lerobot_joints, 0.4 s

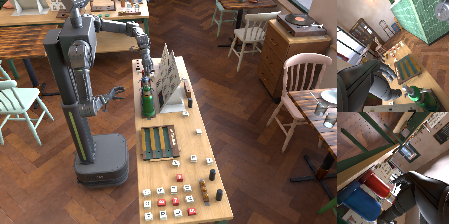R joints 4 38 -92 101 -106 -58 33, 266 -38 112, 100 -1 0, 1 100 0, 81, tips 13 -8 104, 18 87 105, 3 87 105, -11 87 102, -23 85 87. L joints 74 13 -77 99 73 -62 5, 438 -134 341, -1 -4 -100, -21 98 -4, 28, tips 12 -19 105, 20 -59 105, 6 -59 106, -8 -34 55, -18 -33 50. Torso joints 864. Base. Camera 414 -1614 1312, 8 74 -66, 99 -12 -1
{"right_j1.pos": 3.7, "right_j2.pos": 38.4, "right_j3.pos": -91.6, "right_j4.pos": 101.0, "right_j5.pos": -106.1, "right_j6.pos": -57.9, "right_j7.pos": 32.9, "right_grip.pos": 100, "right_thumb_x.pos": 12.7, "right_thumb_y.pos": -8.1, "right_thumb_z.pos": 103.7, "right_index_x.pos": 17.8, "right_index_y.pos": 86.9, "right_index_z.pos": 105.0, "right_middle_x.pos": 3.3, "right_middle_y.pos": 87.2, "right_middle_z.pos": 105.0, "right_ring_x.pos": -10.7, "right_ring_y.pos": 87.4, "right_ring_z.pos": 102.3, "right_little_x.pos": -23.3, "right_little_y.pos": 84.9, "right_little_z.pos": 87.4, "left_j1.pos": 73.5, "left_j2.pos": 13.1, "left_j3.pos": -76.7, "left_j4.pos": 99.0, "left_j5.pos": 73.1, "left_j6.pos": -62.4, "left_j7.pos": 5.1, "left_grip.pos": 34, "left_thumb_x.pos": 12.0, "left_thumb_y.pos": -19.1, "left_thumb_z.pos": 105.0, "left_index_x.pos": 19.5, "left_index_y.pos": -59.3, "left_index_z.pos": 105.3, "left_middle_x.pos": 5.7, "left_middle_y.pos": -59.3, "left_middle_z.pos": 105.6, "left_ring_x.pos": -8.1, "left_ring_y.pos": -33.9, "left_ring_z.pos": 54.7, "left_little_x.pos": -18.2, "left_little_y.pos": -32.8, "left_little_z.pos": 50.0, "t1.pos": 863.6, "forward.pos": 0.0, "left.pos": 0.0, "turn_left.pos": 0.0}

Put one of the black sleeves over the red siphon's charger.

{"right_j1.pos": 3.7, "right_j2.pos": 38.5, "right_j3.pos": -91.6, "right_j4.pos": 101.0, "right_j5.pos": -106.1, "right_j6.pos": -57.8, "right_j7.pos": 32.9, "right_grip.pos": 100, "right_thumb_x.pos": 12.8, "right_thumb_y.pos": -8.8, "right_thumb_z.pos": 103.9, "right_index_x.pos": 17.8, "right_index_y.pos": 87.3, "right_index_z.pos": 104.9, "right_middle_x.pos": 3.3, "right_middle_y.pos": 87.5, "right_middle_z.pos": 105.0, "right_ring_x.pos": -10.7, "right_ring_y.pos": 87.5, "right_ring_z.pos": 102.3, "right_little_x.pos": -23.5, "right_little_y.pos": 86.3, "right_little_z.pos": 86.3, "left_j1.pos": 75.1, "left_j2.pos": 12.9, "left_j3.pos": -75.4, "left_j4.pos": 99.1, "left_j5.pos": 74.7, "left_j6.pos": -64.0, "left_j7.pos": 5.4, "left_grip.pos": 35, "left_thumb_x.pos": 12.2, "left_thumb_y.pos": -19.2, "left_thumb_z.pos": 105.0, "left_index_x.pos": 19.5, "left_index_y.pos": -59.2, "left_index_z.pos": 105.3, "left_middle_x.pos": 5.6, "left_middle_y.pos": -58.8, "left_middle_z.pos": 105.6, "left_ring_x.pos": -8.1, "left_ring_y.pos": -34.0, "left_ring_z.pos": 55.0, "left_little_x.pos": -18.0, "left_little_y.pos": -32.9, "left_little_z.pos": 50.1, "t1.pos": 863.5, "forward.pos": 0.0, "left.pos": 0.0, "turn_left.pos": 0.0}
